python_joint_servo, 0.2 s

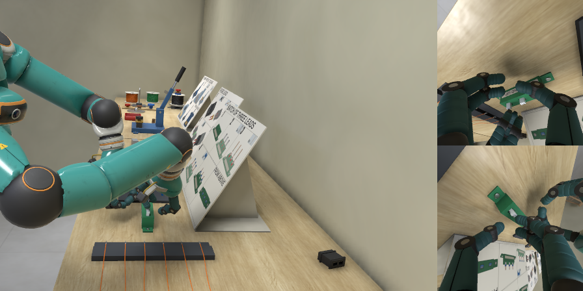R joints 59 38 -37 89 85 -77 -98, 493 -40 56, -8 62 -78, -77 46 44, 17, tips 0 -18 145, 12 16 146, -12 16 146. L joints 68 36 -61 115 51 -88 -45, 419 9 31, 23 -18 -96, 63 77 0, 15, tips 0 17 130, 12 -15 130, -12 -15 131. Torso joints 451. Base. Camera 421 -1020 435, 21 95 -22, 98 -19 9
right.servo_j([1.033, 0.671, -0.643, 1.554, 1.492, -1.351, -1.705])
right.gripper.move(0.017)
right.move_thumb(0.000, -0.018, 0.145)
right.move_index(0.012, 0.016, 0.146)
right.move_middle(-0.012, 0.016, 0.146)
left.servo_j([1.187, 0.620, -1.059, 2.004, 0.885, -1.540, -0.779])
left.gripper.move(0.015)
left.move_thumb(0.000, 0.017, 0.130)
left.move_index(0.012, -0.015, 0.130)
left.move_middle(-0.012, -0.015, 0.131)
torso.move(0.451)
base.move(0.000, 0.000, 0.000)

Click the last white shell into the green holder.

right.servo_j([1.034, 0.670, -0.643, 1.550, 1.491, -1.350, -1.707])
right.move_index(0.012, 0.017, 0.147)
left.gripper.move(0.014)
